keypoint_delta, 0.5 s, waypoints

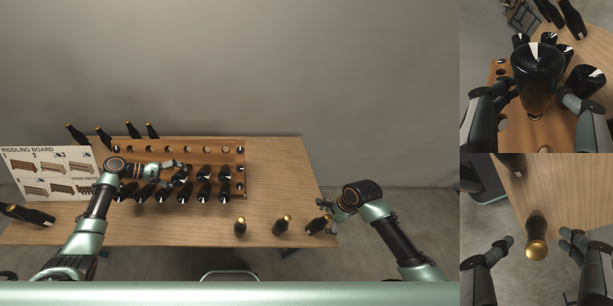R 379 696 217, 0 100 0, 27 0 96, 73, tips 0 -46 145, 12 44 147, -12 44 147. L -201 622 371, 86 48 17, -30 74 -60, 46, tips 0 32 145, 12 -31 146, -12 -33 147. Base. Head 0 52. Camera 862, 0 78 62, 100 0 0

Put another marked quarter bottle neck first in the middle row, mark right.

R500550499509500533492500469t500519500i500482499m500482500 L500531538504489509496511491t500467487i500526492m500528492 B500500500 E499500
